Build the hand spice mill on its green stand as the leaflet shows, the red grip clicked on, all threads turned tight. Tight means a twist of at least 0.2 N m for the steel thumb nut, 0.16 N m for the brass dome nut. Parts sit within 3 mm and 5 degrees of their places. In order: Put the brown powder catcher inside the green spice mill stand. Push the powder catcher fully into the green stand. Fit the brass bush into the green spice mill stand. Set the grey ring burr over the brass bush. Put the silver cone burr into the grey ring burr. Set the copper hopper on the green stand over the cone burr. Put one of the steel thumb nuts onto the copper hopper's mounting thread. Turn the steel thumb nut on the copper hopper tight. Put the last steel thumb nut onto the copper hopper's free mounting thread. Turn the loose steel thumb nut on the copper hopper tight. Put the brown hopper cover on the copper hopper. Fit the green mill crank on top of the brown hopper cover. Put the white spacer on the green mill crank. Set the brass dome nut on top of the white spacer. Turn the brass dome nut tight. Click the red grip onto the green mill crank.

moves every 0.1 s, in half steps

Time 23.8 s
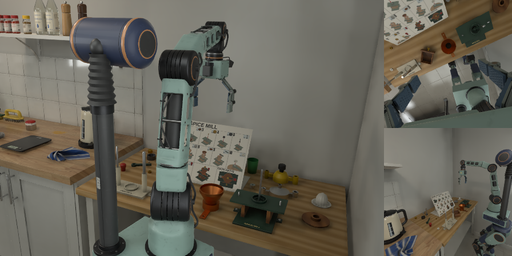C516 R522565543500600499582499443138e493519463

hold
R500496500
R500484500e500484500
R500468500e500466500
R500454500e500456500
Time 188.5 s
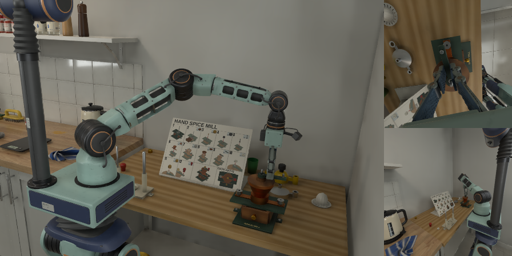C516 R579622529500600501469501405013e493544544

hold
hold
R499500497500508500500
R497500495500516500500
hold
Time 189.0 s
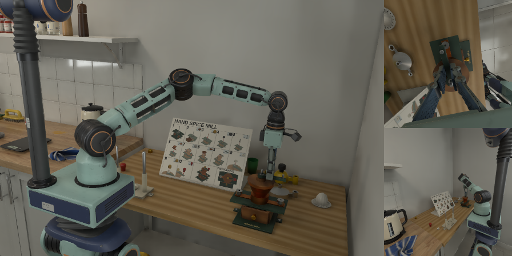C516 R578622528500600501462501407013e492543545

hold
hold
R500500500498500499513
hold
hold
hold
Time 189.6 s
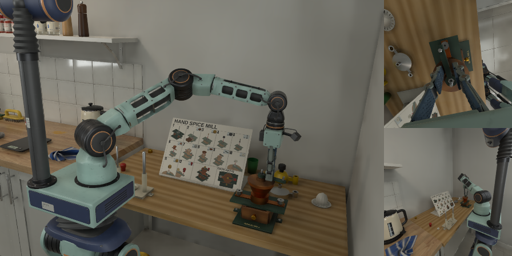C516 R578622528501600500462500407026e492543545

hold
hold
R500474500
R497450501
R485440506
R468446515499498502500
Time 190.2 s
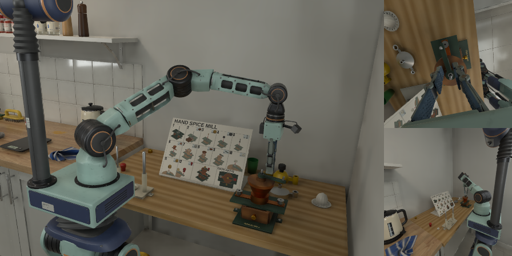C516 R578615528501600500462501407026e490539544

R437456532499496502500
R409466548499492502500e414446550
R392478555497492501500e400448554
R387488558497492501500e392450547
R387494558497492503500e394454535
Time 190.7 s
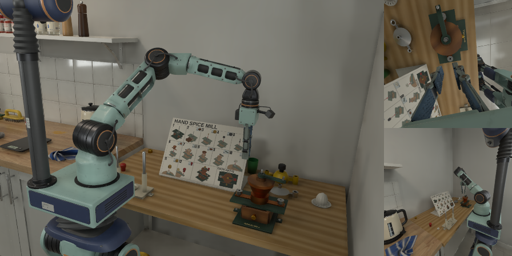C516 R553606541501600500468500405026e467525556

R383498561497492503503e393460526
R384502565499490504500e393466520
R384508565499490502506e395472512
R389514565497492501500e399476507
R390518565497492503500e406484503
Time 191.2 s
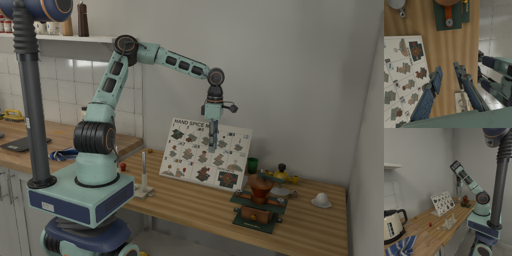C516 R522607559500600499476499403032e437515560

R391522570499492502500e410490500
R391526570499492502505e412496499
R394528569499492502500e419502497
R398532568499492502503e425506497
R397534570501492503500e429510498
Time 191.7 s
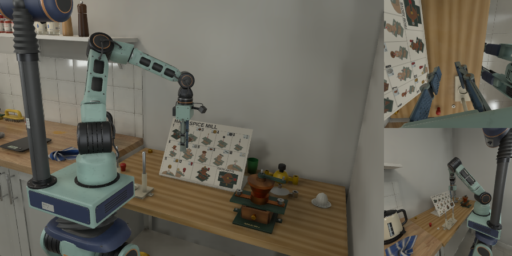C516 R496613576500600498483498402039e413515560

R395538571501492503500
R397540572500492500500
R397540570502492501504e437520499
R397540565502490501500e440522497
R394542562502490501500e442524496
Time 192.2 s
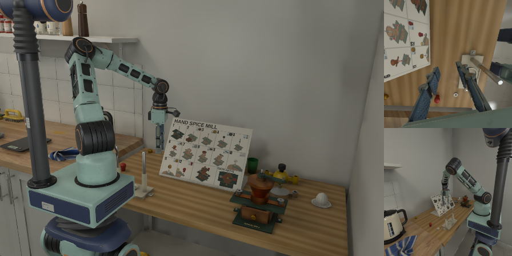C516 R465625597500600498492498400044e394520559

R393546558502490501500e445524495
R392548547501488503500e449524494
R390554534501486503500e449524488
R388560520502484501500e447522481
R392564503502484501500e449518477
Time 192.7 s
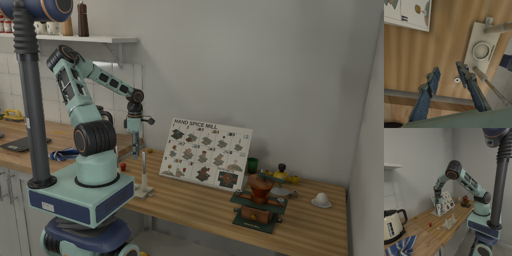C516 R435640609500600498504498400044e379527557

R394568489502482501500e452516474
R412568480502484501500e461516479
R434564476502486501500e471516486
R457556482501490503500e482516498
R478540491
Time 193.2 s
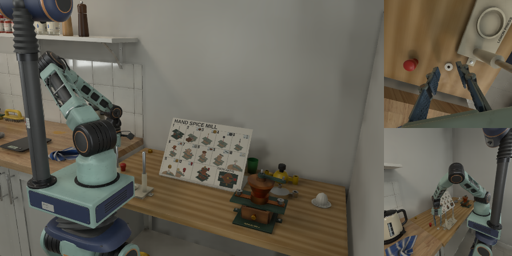C516 R414656605501600499517499401044e368532553

R493522496
R499506497
hold
hold
R499510502
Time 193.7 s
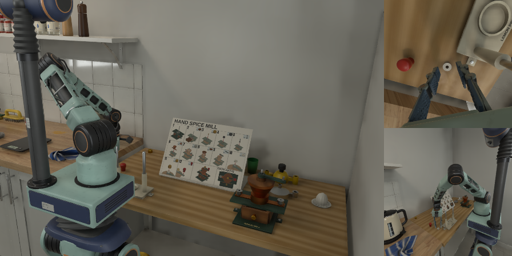C516 R412660604500600500518500402044e368533553

R499522504
R499524504
R499518502
R500508500
hold
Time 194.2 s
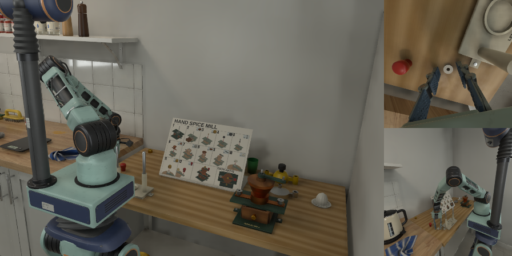C516 R412665604500600500518500402044e368536556

hold
R500500500501498498460
R500500500501498498460
R500500500500500500460
R500500500500500500463
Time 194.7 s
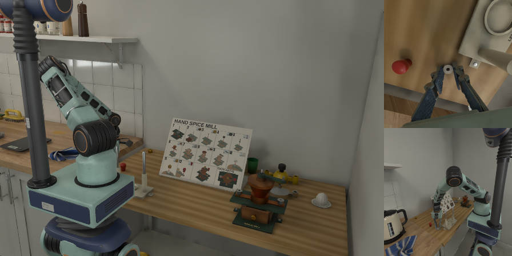C516 R412665604500600500518500402023e368536556

R500500500
hold
hold
hold
R502480501
R506456500499502502500
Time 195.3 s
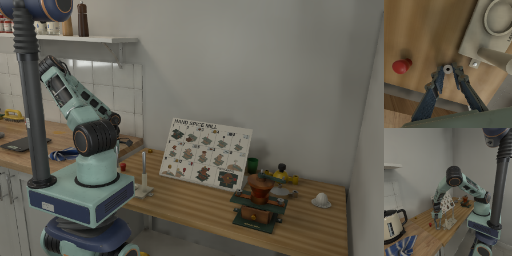C516 R412665604501600500519500402023e368535555

R521436500497504501500e508472482
R541426503494506498500
R565420502490508497500
R587416499488510498500
R599422494488510498500e541482522
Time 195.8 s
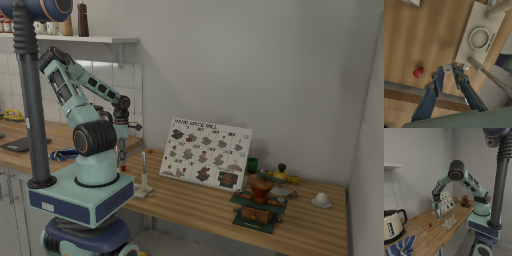C516 R426643604501600494512494401023e375527553

R607426488490512497500e543486524
R608438478492510498500e546486521
R609446468495508496500e551484519
R612454461497508497500e554480515
R612460454499508497500e556480514
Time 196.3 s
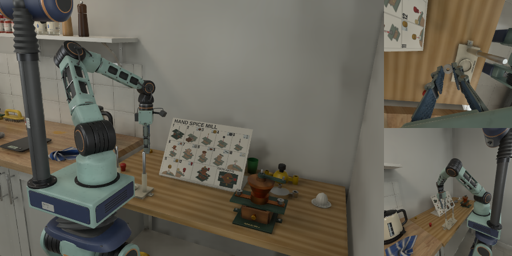C516 R455626597502599488503488401023e388522558

R613464449501508498500e561480512
R608470445503506499500e562480510
R610472441503504499500e567482507
R610474439503504499500e572484506
R610476439504506499500e576488506
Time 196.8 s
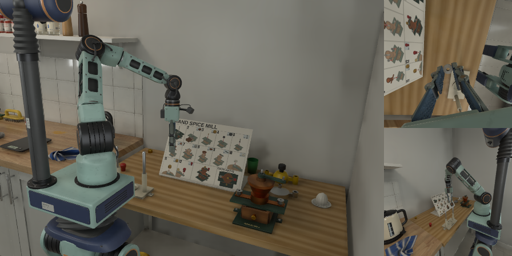C516 R483618583501600490498490401023e407516561

R610476439504506499500e578490504
R608476440503504499500e579494503
R608476438503504499500e584498502
R606478438504504499500e585502498
R611476437505504497500e592506496
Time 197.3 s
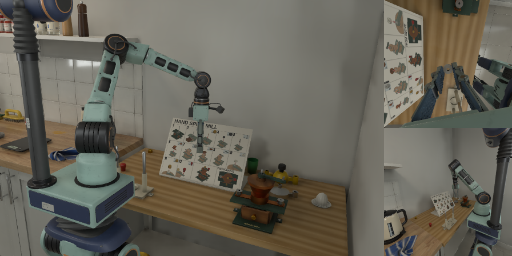C516 R516611564500600494493494400023e432515561

R608478438503504499500e591512492
R610478439503506499500e597516487
R608478438504506499500e597520481
R606478438505504497500e596524476
R611480435503504497500e601532468
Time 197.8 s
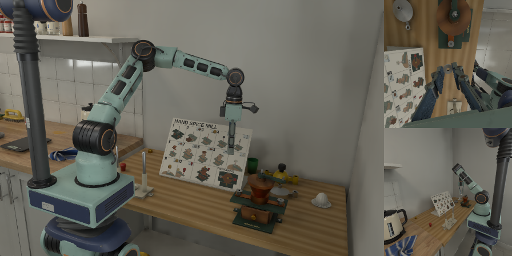C516 R542605548500600497489497401023e459521557

R608486438503504499500e601536461
R598492444503504499500e591538458
R585500452505504497500e579536458
R557510466
R534518479501502498500
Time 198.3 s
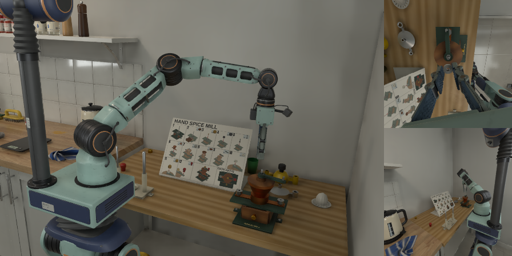C516 R569604532500600500485500401023e483531546

R515512494
hold
R500500500
hold
R500500500
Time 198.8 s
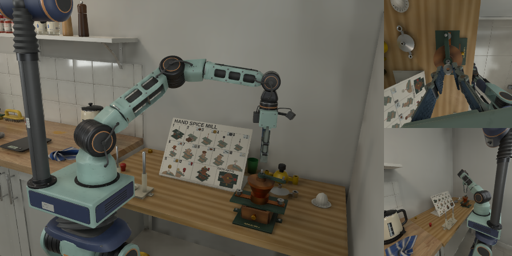C516 R571605531500600500485500401023e484532545

hold
R499508502
R500522500
R500532500
R498532499
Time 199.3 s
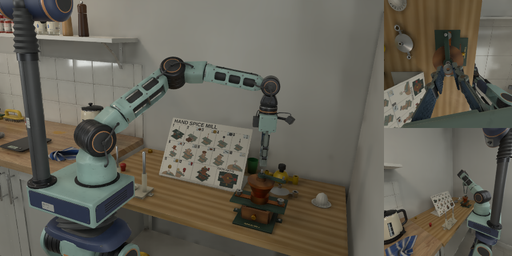C516 R571610531500600500485500401023e485533546

R500526500
R499518502
R500514500
R500516500
R500516500
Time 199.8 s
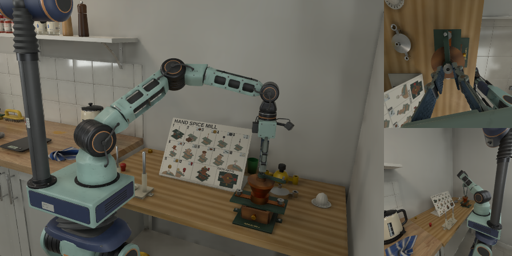C516 R571615531500600500485500401023e485535547

R500516500
R500516500
R500516500
R500512500
hold
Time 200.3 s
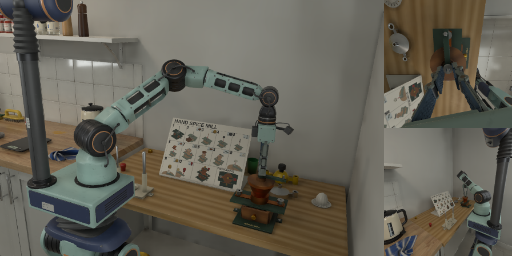C516 R571619531500600500485500401023e486536548

hold
hold
R500500500500500500511
hold
hold
hold
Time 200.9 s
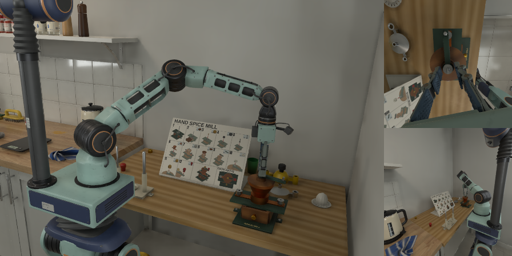C516 R571619531500600500485500401034e485536548

hold
hold
R500476500
R495456503e489488501
R475454517500496500500
R454468540500492500500
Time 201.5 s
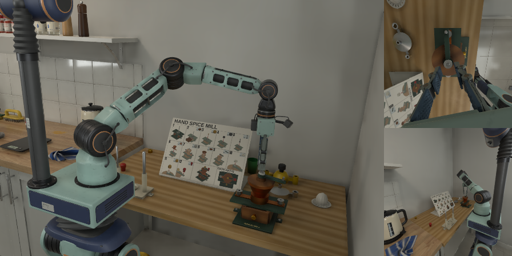C516 R570613532500600500485500401034e482533548

R430482559502488501500
R409494573501486503500
R400504581501484503500e408462537
R399510583504484501500e409468534
R399512583504484501500
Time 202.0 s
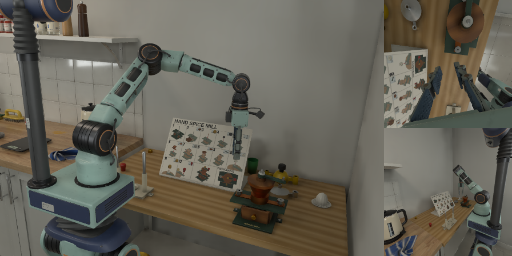C516 R546611553500600503499503400034e460522557

R398512580503484503503
R398514580503484503500
R399516583503484503503e422482508
R399516583502484501500e424488507
R402516582502486501500e430488502
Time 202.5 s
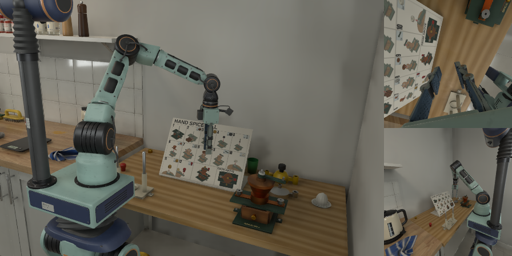C516 R518615575499600505514505401038e437515559

R399514583504484501500e434488497
R402514582506484502503e440492497
R401516584506482502500
R403516584504482501500
R405518587504482501500
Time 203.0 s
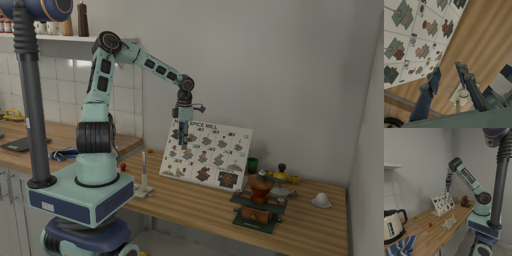C516 R491619599498600508530509405041e420513559

R409518586504480499504e456510507
R410520591507478498500e456516511
R413522594507476498503e463520515
R418524597507474498500e470526522
R423526601508470496500e475530525
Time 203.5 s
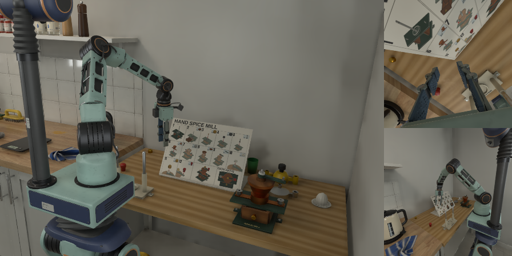C516 R467625624498599512549512414048e409518563

R428530605508466494500e481536532
R438532606510464495500e488544536
R449536612511460493500
R457538614511456491500
R464542619512454489500
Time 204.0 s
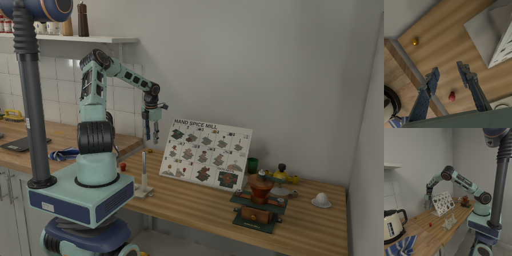C516 R451634654499598518578513438048e406532574

R474546620513452487500
R480550620513450485500
R488552616514450483500
R492552603513456485500
R498552585511464487500
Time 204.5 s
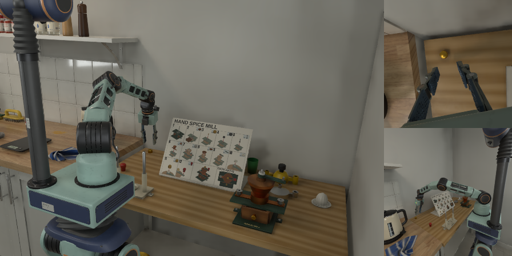C516 R445648685501596527598504479048e414556587

R500546557508476490500
R503536530506486496500
R505518512505494497500
hold
R502500501
